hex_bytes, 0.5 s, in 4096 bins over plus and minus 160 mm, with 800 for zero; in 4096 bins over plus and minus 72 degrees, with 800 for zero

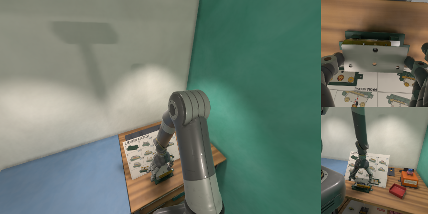R 15 816 399, 4 100 -7, -91 1 -41, 114, tips 0 -69 176, 30 94 176, 0 68 179, -30 103 174. Base. Camera 905, 0 56 83, 100 0 0

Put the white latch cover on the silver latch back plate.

7FD7FE8967E47F581B598800800800800800800800800800800800800800800800
